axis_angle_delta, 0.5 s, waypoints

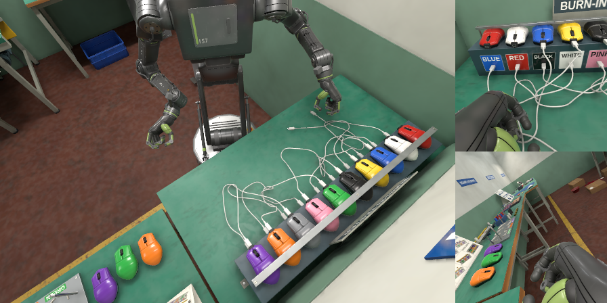R 408 -258 102, 92 16 -35, 17 -99 -1, 10, tips 18 29 106, 18 64 107, 6 43 74, -10 40 66, -22 39 60. L 296 430 67, 40 -32 -86, -63 -78 -1, 10, tips 18 -29 106, 18 -65 108, 7 -43 74, -10 -40 66, -21 -39 59. Base. Camera 871 -1 855, -48 0 -87, 10 99 -5

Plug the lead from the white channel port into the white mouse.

right position: 0.0 0.0 0.0; rotation: -1.00 -0.04 -0.07 0.1; gripper: 1.0; thumb: 0.0 0.0 0.0; index: 0.0 0.0 0.0; middle: 0.0 0.0 0.0; ring: 0.0 0.0 0.0; little: 0.0 0.0 0.0
left position: 1.0 -7.6 0.0; rotation: 0.01 0.02 -1.00 37.0; gripper: 1.0; thumb: 0.0 0.0 0.0; index: 0.0 0.0 0.0; middle: 0.0 0.0 0.0; ring: 0.0 0.0 0.0; little: 0.0 0.0 0.0
base: 0.0 0.0 0.0
